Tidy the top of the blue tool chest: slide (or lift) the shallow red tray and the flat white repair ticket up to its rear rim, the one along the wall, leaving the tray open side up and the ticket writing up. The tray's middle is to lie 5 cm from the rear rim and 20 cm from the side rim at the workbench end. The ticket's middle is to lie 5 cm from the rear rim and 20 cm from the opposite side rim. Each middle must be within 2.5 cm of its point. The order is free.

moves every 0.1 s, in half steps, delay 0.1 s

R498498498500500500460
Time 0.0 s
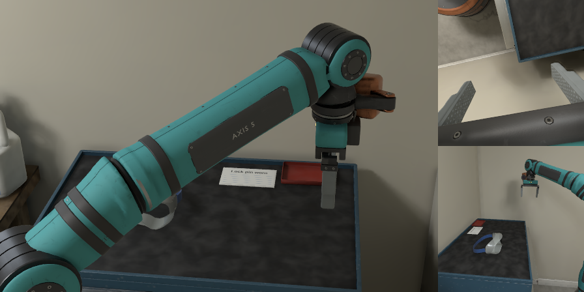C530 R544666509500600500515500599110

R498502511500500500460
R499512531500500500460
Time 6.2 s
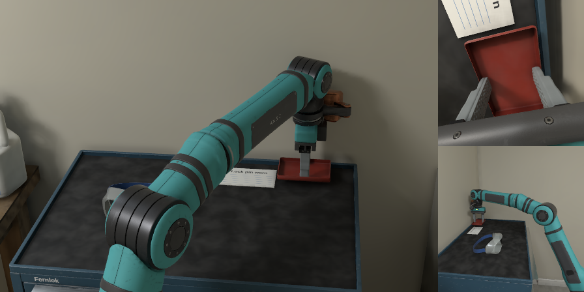C530 R545722613500600500515500599060

R388494512
R382496511
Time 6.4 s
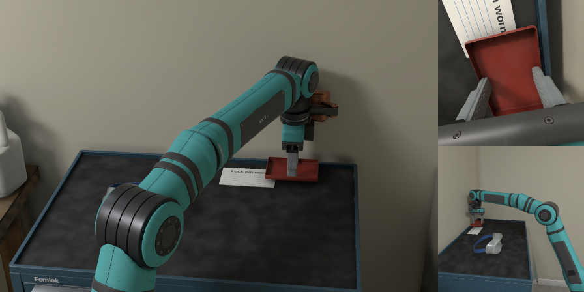C530 R537722614500600500515500599060

R380496512
R380496512
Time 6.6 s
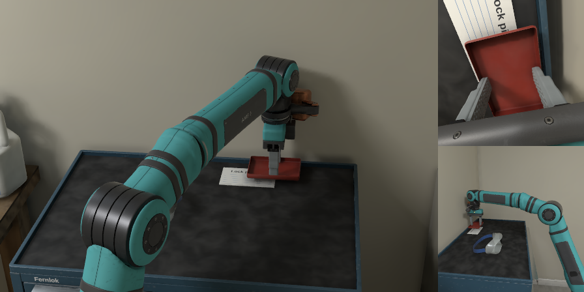C530 R527722616500600500515500599060

R380494514500500500500
R380496514
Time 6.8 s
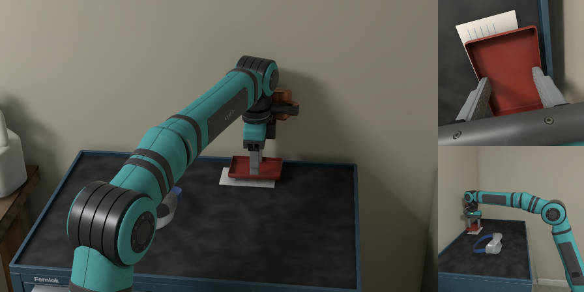C530 R516722617500600500515499599060

R380496514
R380498512
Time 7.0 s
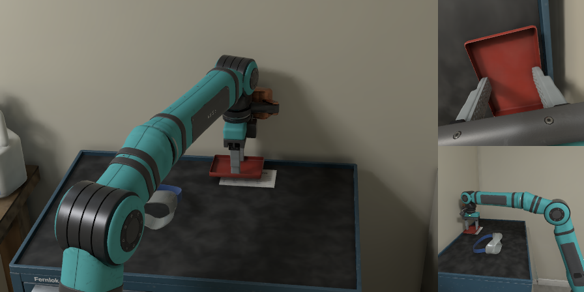C530 R505722618500600500515500599060

R380496512
R380496512
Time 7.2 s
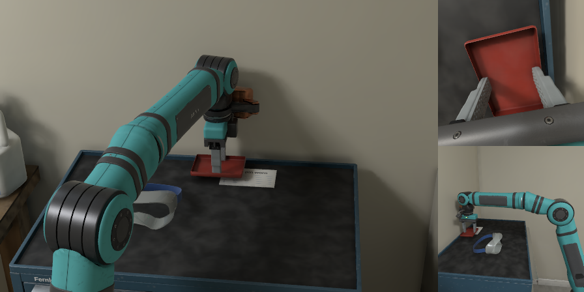C530 R494722620501600500515500599060

R380498514
R382502513
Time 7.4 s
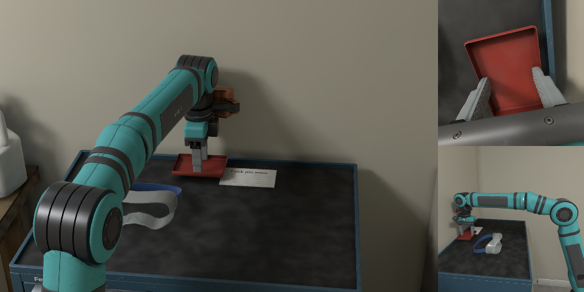C530 R484722621501600500515500599060

R396504510
R416510508
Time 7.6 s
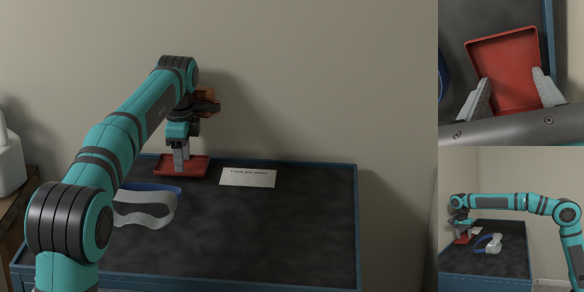C530 R473722622501600500515500599060

R442514504
R464512504
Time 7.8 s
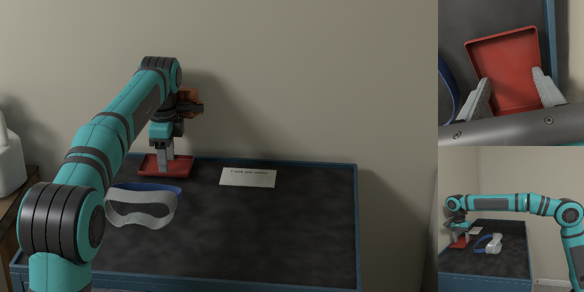C530 R465723623501600500515500599060

R484506499
hold
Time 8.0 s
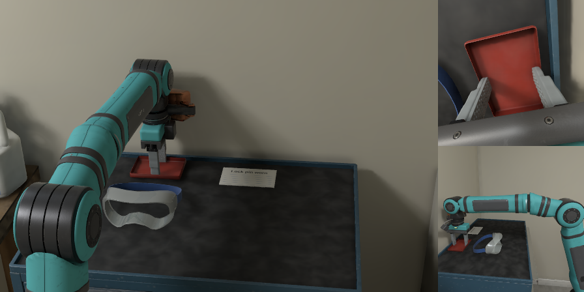C530 R461725624500600500515500599060

R496498499
hold
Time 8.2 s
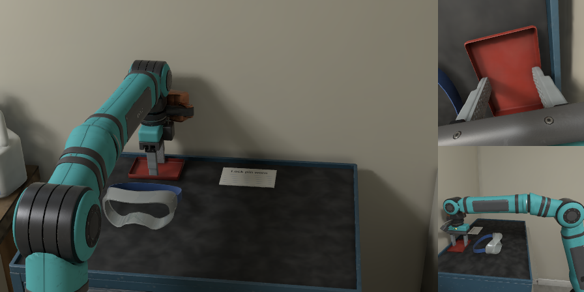C530 R460725624500600500515500599060

hold
hold
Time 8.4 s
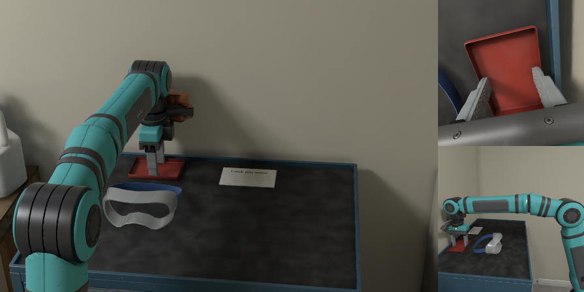C530 R460725624500600500515500599060

hold
R500498498500500500490
R500498498500500500490
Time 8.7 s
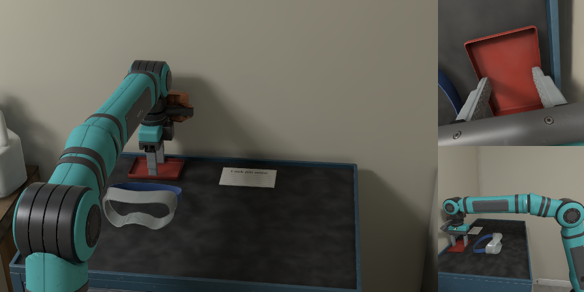C530 R460725624500600500515500599060

hold
hold
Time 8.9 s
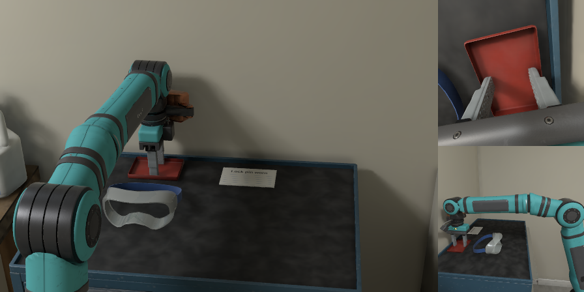C530 R460725624500600500515500599050

R500486498
R507466496
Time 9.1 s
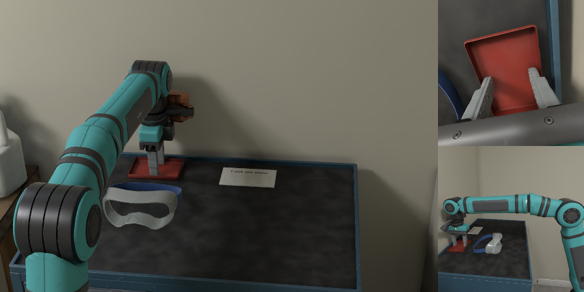C530 R460725624500600500515500599050

R529456492500500500497
R565460486
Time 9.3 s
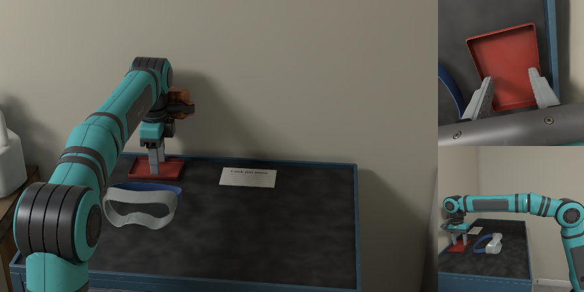C530 R461722624500600500515500599050

R596476479500500500539
R614488477
